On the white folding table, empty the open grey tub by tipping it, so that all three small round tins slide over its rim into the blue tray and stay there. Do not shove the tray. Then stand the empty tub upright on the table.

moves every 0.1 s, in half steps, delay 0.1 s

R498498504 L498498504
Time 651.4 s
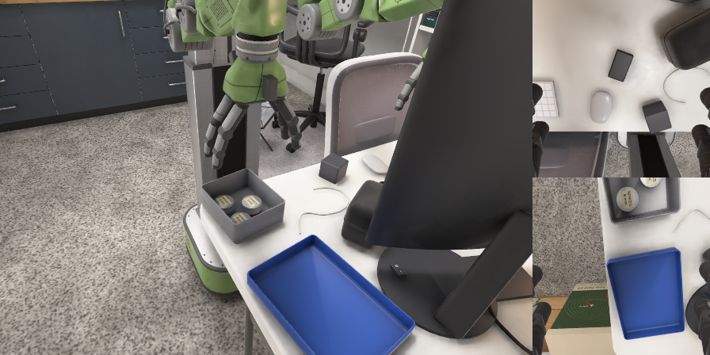C537 R497575371500600500589500546126t518426647i518574647m482574647r482426647e468534439 L595575424500600500411500454126t518574647i518426647m482426647r482574647e560535490

Rt500498499i500503499m500503499r500497499
Rt500490495i500510495m500510495r500490495
Rt500481488i500520489m500520489r500480489
Rt500477483i500524484m500524484r500476484
Rt500482485i500519486m500519486r500481486
Rt500491491i500511491m500511491r500489491
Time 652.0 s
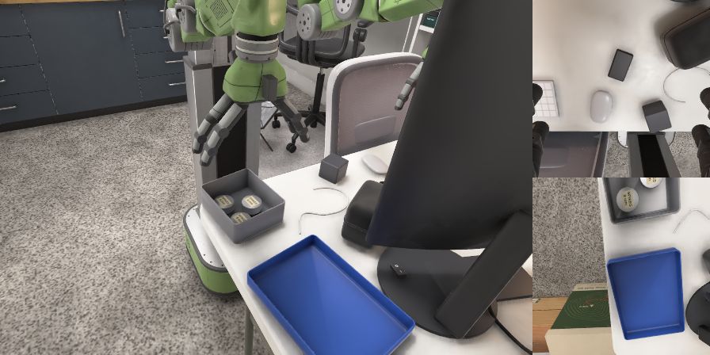C537 R497575371500600500589500546126t518404632i518595635m482595635r482405635e468534439 L595575424500600500411500454126t518574647i518426647m482426647r482574647e560534490

Rt500497497
hold
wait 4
R495506511498500499500
R491514522494498498500
R480528544491496494500
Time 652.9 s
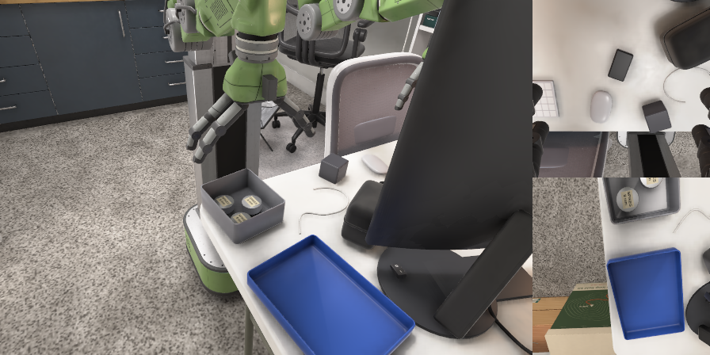C537 R497575371500600500589500546126t518399627i518602629m482602629r482398629e468535440 L595575424500600500411500454126t518574647i518426647m482426647r482574647e560534490

R472540562487496490500
R466554577485496490500 L498498504
R466562583481494488500
R465570585479492487500
R467574586479492487500
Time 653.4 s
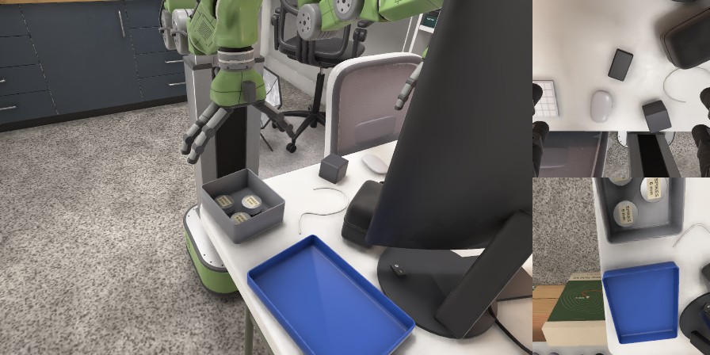C537 R491586386508599487587499550126t518399627i518602629m482602629r482398629e459554460 L595575424500600500411500454126t518574647i518426647m482426647r482574647e560534490

R470580585479492487500
R471584581477492486500
R476582575476492484500
R480576565478494485500
R485564552481494488500
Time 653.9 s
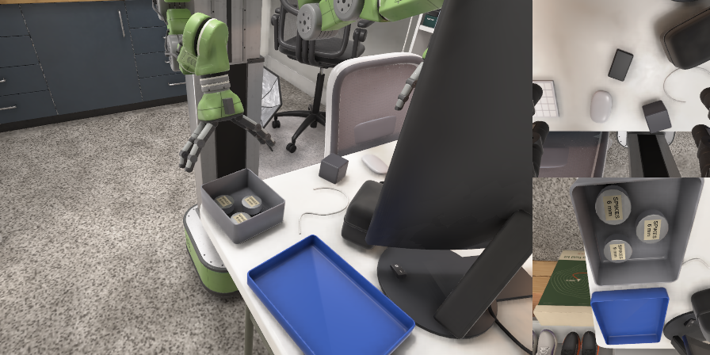C537 R484607406522592469583499556126t518399627i518602629m482602629r482398629e445575493 L595575424500600500411500454126t518574647i518426647m482426647r482574647e560534489

R501496498498500499500
hold
hold
hold
R499496502
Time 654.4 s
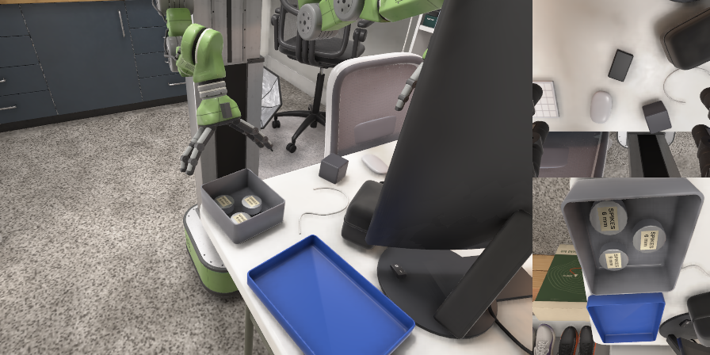C537 R484609408524591466582499557126t518399627i518602629m482602629r482398629e444577498 L595575424500600500411500454126t518574647i518426647m482426647r482574647e560534489

hold
hold
hold
hold
hold
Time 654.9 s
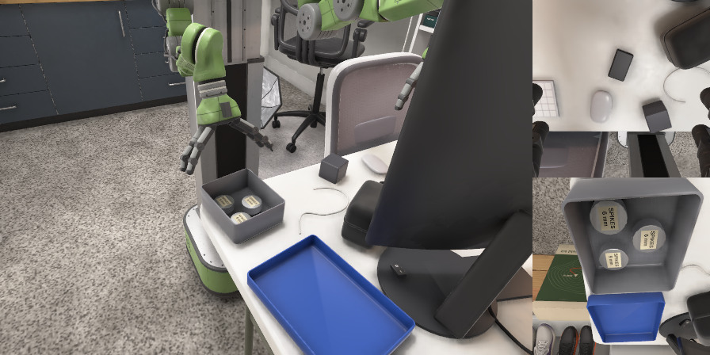C537 R484609408524591466582499557126t518399627i518602629m482602629r482398629e444577497 L595575424500600500411500454126t518574647i518426647m482426647r482574647e560534489

hold
hold
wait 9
R499502502
R498506504
R500512506498500499500
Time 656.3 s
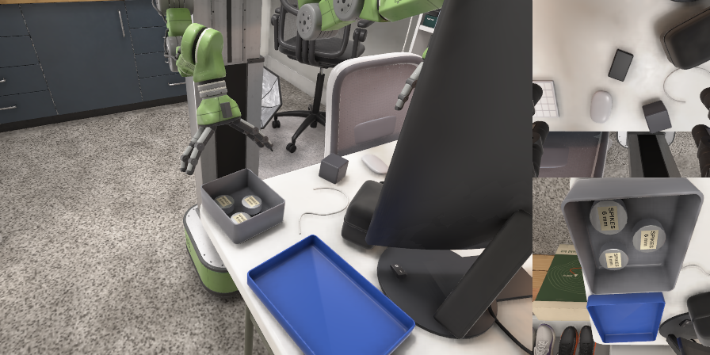C537 R484609408524591466582499557126t518399627i518602629m482602629r482398629e444577498 L595575424500600500411500454126t518574647i518426647m482426647r482574647e560534489

R499498502500500500500
hold
hold
hold
R499500502
hold
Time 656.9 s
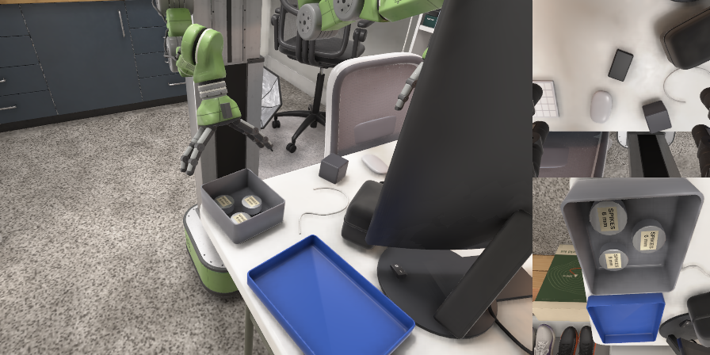C537 R484609408524591467582499557126t518399627i518602629m482602629r482398629e444577498 L595575424500600500411500454126t518574647i518426647m482426647r482574647e560534489

R509500495
R522498483
R529498475
R529498475
R522500483
R509498493
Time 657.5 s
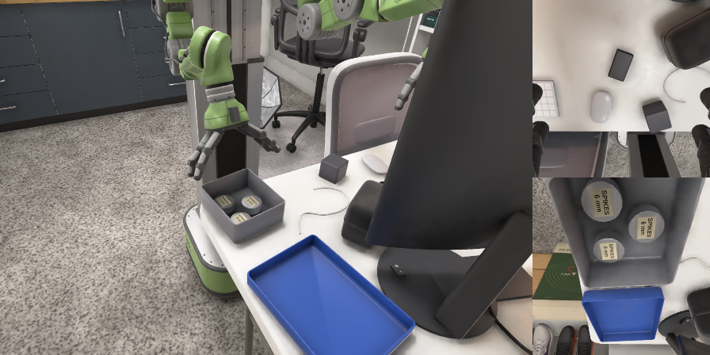C537 R489610403524591467582499557126t518399627i518602629m482602629r482398629e446577492 L595575424500600500411500454126t518574647i518426647m482426647r482574647e560535489

hold
hold
hold
hold
hold
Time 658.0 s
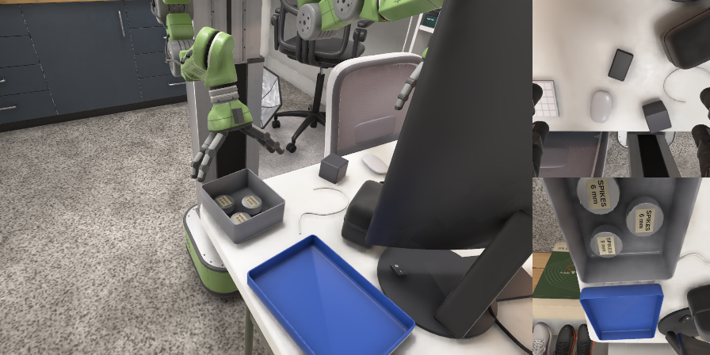C537 R490609402524591466582499557126t518399627i518602629m482602629r482398629e447577490 L595575425500600500411500454126t518574647i518426647m482426647r482574647e560534489

hold
hold
R498498504
R498500504
R497502503
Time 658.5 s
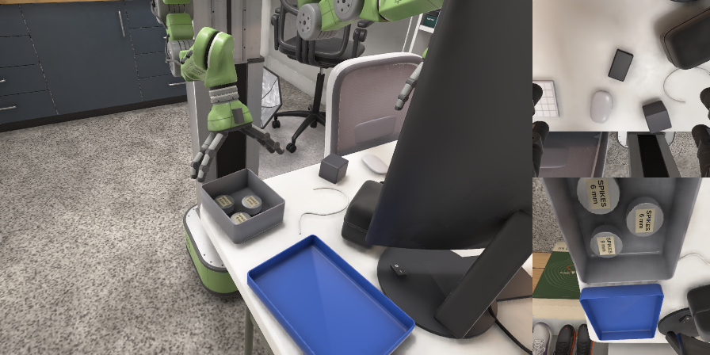C537 R490609402524591466582499557126t518399627i518602629m482602629r482398629e447577491 L595575424500600500411500454126t518574647i518426647m482426647r482574647e560534489

R496508505498500499500
R495514507
R494518509497500497500
R491520511497498497500
R490522515495498496500
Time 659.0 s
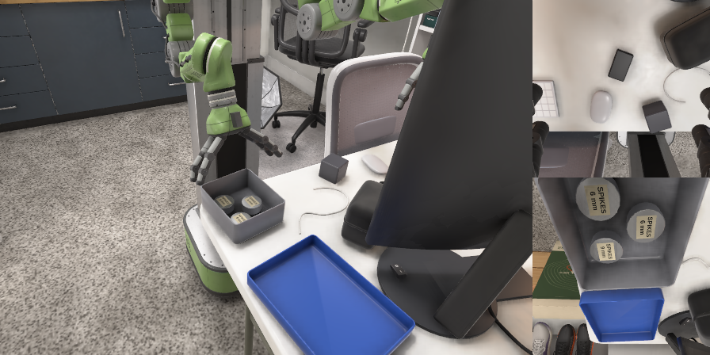C537 R489613403525590465582499557126t518399627i518602629m482602629r482398629e446579493 L595575424500600500411500454126t518574647i518426647m482426647r482574647e560534489

R488524519494498498500
R487522521494500498500
R486518523495500496500
R486514524495498496500
R486510524494498498500
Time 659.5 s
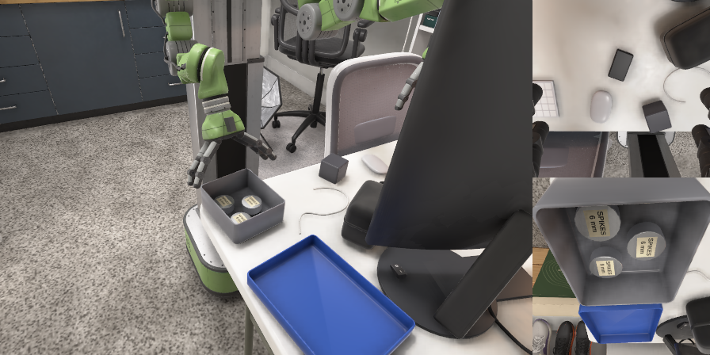C537 R486618408528588461581499558126t518399627i518602629m482602629r482398629e442581503 L595575424500600500411500454126t518574647i518426647m482426647r482574647e560534489

R488506525494498498500
R489500521494500498500
R490498520497500497500
R491496516496500498500
R499500502500500500500
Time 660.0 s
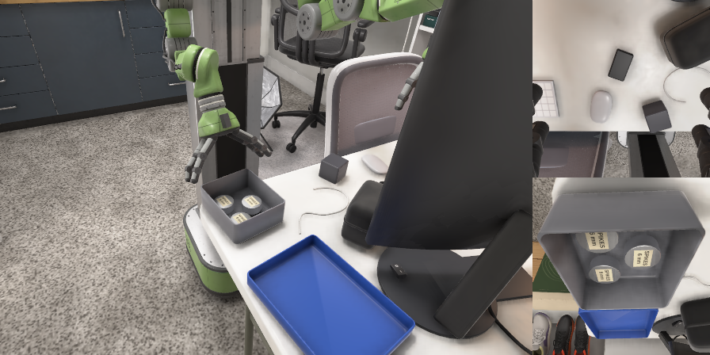C537 R484619412530586459581500559126t518399627i518602629m482602629r482398629e440581509 L595575425500600500411500454126t518574647i518426647m482426647r482574647e560535489

R500498500
hold
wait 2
R500504506504502502500
R498512510505504504500e500506494
R498532510505502504500
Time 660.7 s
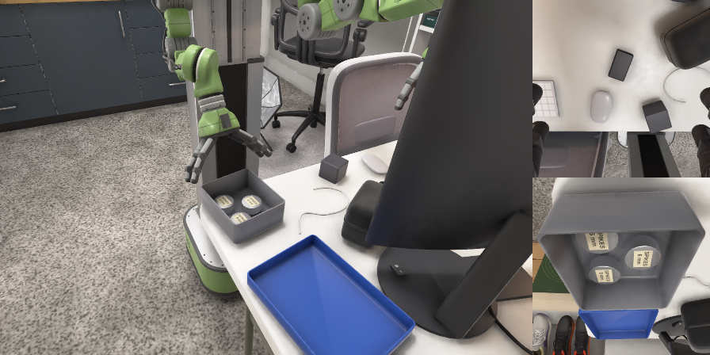C537 R484619413529587459581500558126t518399627i518602629m482602629r482398629e440581509 L595575424500600500411500454126t518574647i518426647m482426647r482574647e560534489

R500548506
R498556504502500501500
R498546504
R498532504
R499520502
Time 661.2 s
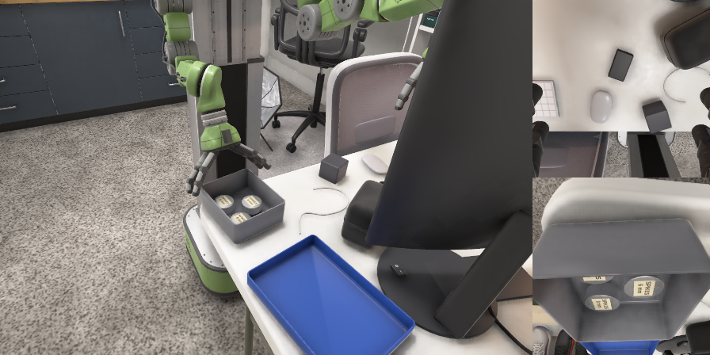C537 R484631414527588461582500557126t518399627i518602629m482602629r482398629e439584510 L595575424500600500411500454126t518574647i518426647m482426647r482574647e560535489

R499508502
hold
R499500502
Rt500503502i500497502m500497502r500503502
Rt500505504i500494504m500494504r500506504
hold
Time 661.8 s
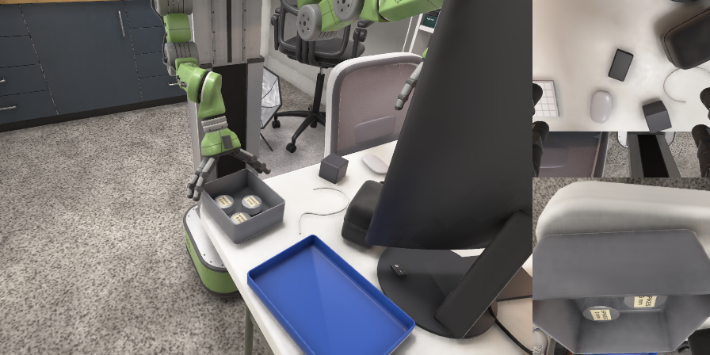C537 R484633414527588461582500557126t518399627i518601629m482601629r482399629e439584510 L595575424500600500411500454126t518574647i518426647m482426647r482574647e560535489

Rt500505504i500494503m500494503r500506503
Rt500505505i500495503m500495503r500505503
Rt500505504i500495503m500495503r500505503
Rt500505504i500495503m500495503r500505503
Rt500501500i500496503m500496503r500504503
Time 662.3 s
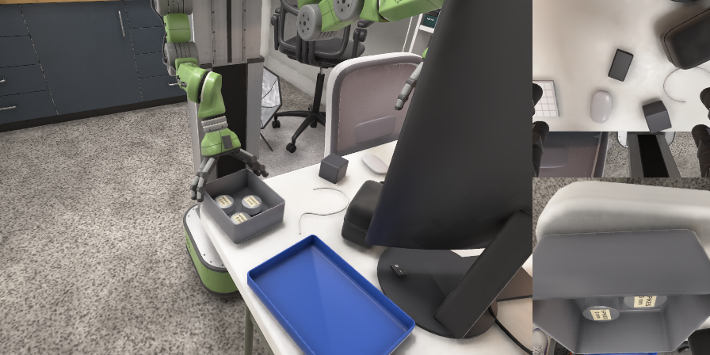C537 R484633414527588461582500557126t518408635i518592635m482592635r482408635e439584510 L595575424500600500411500454126t518574647i518426647m482426647r482574647e560535489

Ri500495504m500495504r500505504
Rt500499499i500495504m500495504r500505504
Ri500499501m500494504r500506504
Rt500499500m500494504r500506504
Rm500494504r500506504
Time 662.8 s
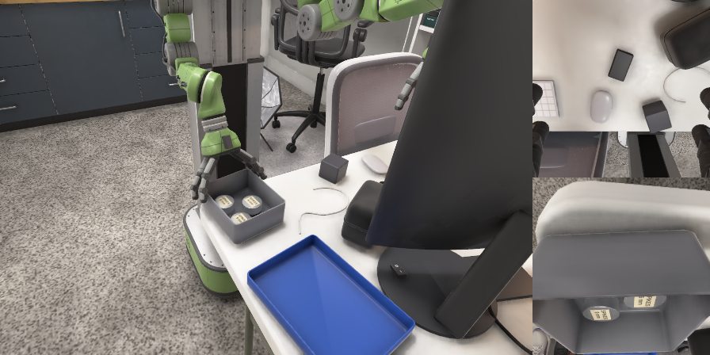C537 R484633414527588461582500558126t518408634i518588638m482585640r482415640e439584510 L595575424500600500411500454126t518574647i518426647m482426647r482574647e560535489

Rm500495503r500501500
Rm500494504
Rt500503502i500496502m500497501r500504502
Rt500513507i500480509m500480507r500522509
Rt500524511i500461512m500460508r500541511
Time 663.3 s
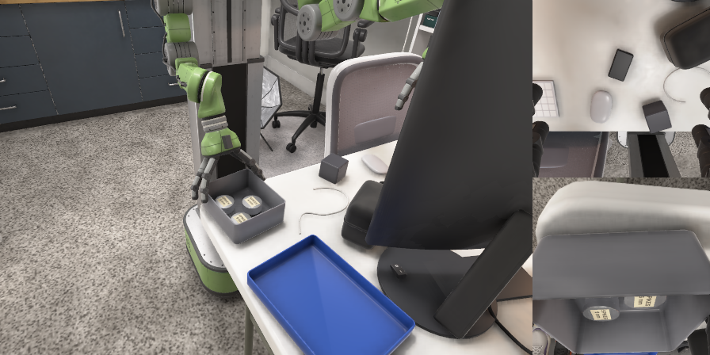C537 R484633414527588461582500558126t518408635i518587639m482579644r482417641e439584510 L595575424500600500411500454126t518574647i518426647m482426647r482574647e560535489

R499498502t500531511i500450510m500445506r500556508
R500494500m500445505r500556507
R501486498i500458509r500554508
R505474493m500448506
R509466493
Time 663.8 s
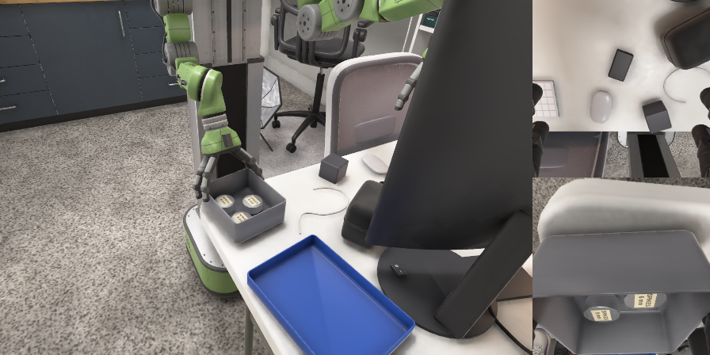C537 R484631414527588462582500557126t519417638i518576642m482575645r482420643e439584509 L595575424500600500411500454126t518574647i518426647m482426647r482574647e560535489

R513466490
R512474492
R507484494
Rt500522507i500462507m500447505
hold
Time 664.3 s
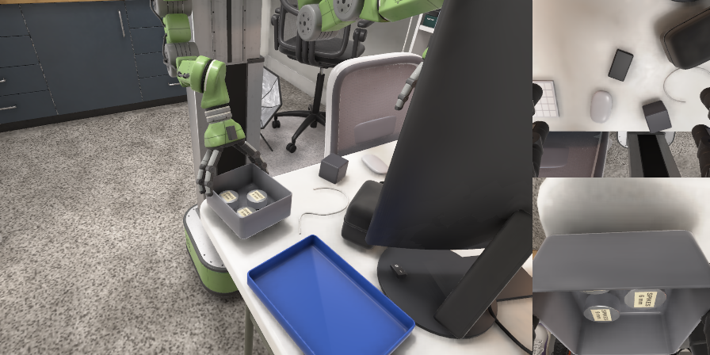C537 R487625411527588461582500557126t519418639i518575642m482575645r482420643e440584506 L595575424500600500411500454126t518574647i518426647m482426647r482574647e560535489

hold
R503492499499498502500t500521508i500463508m500446505r500555508
R508482490498494506500
R519466473496488509500
R527456455497482512500
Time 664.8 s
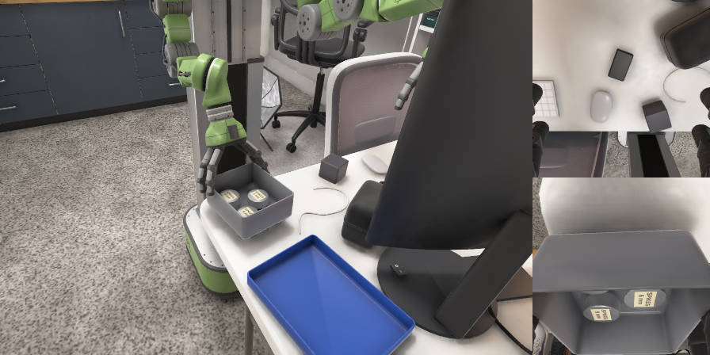C537 R488624410526589462580502560126t519418639i518575642m482575645r482420643e441583504 L595575424500600500411500454126t518574647i518426647m482426647r482574647e560535489

R535450436498478514500
R537448424498478516500
R540450417498478516500i500464508m500445505r500556508
R538456416498480514500
R535462413498480514500
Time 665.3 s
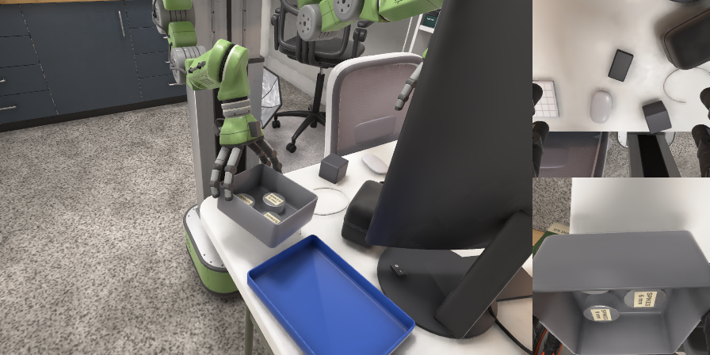C537 R498611390520592466565514575126t519418639i518575642m482575645r482420643e453578477 L595575424500600500411500454126t518574647i518426647m482426647r482574647e560535489

R534464410497480512500
R537468409498482510500t499520507i500465507m500444504r500557507
R535472408498482510500
R536474407498482510500
R536478407498482510500
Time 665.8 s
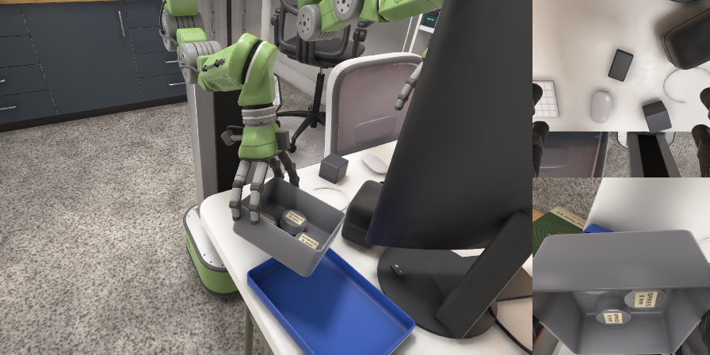C537 R507605368516594469551519584126t518418639i518575642m482575645r482420643e463569457 L595575424500600500411500454126t518574647i518426647m482426647r482574647e560535490

R538480407498482510500
R538484407498482510500i500466507m500443504
R536486411499484508500
R534490417500484506500
R526492435498488504500
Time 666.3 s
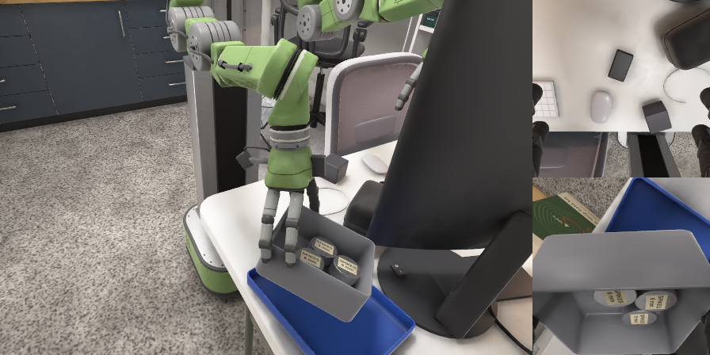C537 R516601344511595473535522591126t518418639i518575642m482575645r482420643e474552434 L595575424500600500411500454126t518574647i518426647m482426647r482574647e560535490

R518494456497492503500t500519507m500442504r500558507
R508498480497496501500
hold
hold
Ri500467507m500441504r500559507
